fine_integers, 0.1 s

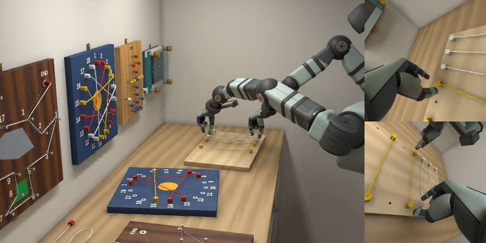R 533 -20 890, 0 -1 -100, 99 -11 1, 14, tips 12 21 105, 13 58 106, 5 37 62, -8 34 56. L 717 76 888, 0 -1 -100, -99 12 0, 14, tips 13 -21 105, 13 -58 106, 5 -36 62, -8 -34 56. Base. Camera -540 1572 1482, 66 -70 -27, -73 -68 -1
53268,-1951,88962,23335,20875,-54,1383,1240,2092,10476,1272,5815,10571,537,3654,6231,-819,3387,5563,71720,7589,88767,20813,-23473,72,1380,1267,-2071,10483,1290,-5773,10573,526,-3650,6230,-826,-3378,5565,0,0,0

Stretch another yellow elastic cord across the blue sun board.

53510,-1614,87717,23296,20929,-63,1301,1241,2280,10477,1268,5674,10570,534,3651,6188,-817,3387,5523,72020,7358,87611,20893,-23382,56,1299,1269,-2260,10484,1285,-5632,10572,523,-3646,6186,-824,-3378,5526,-13,18,4
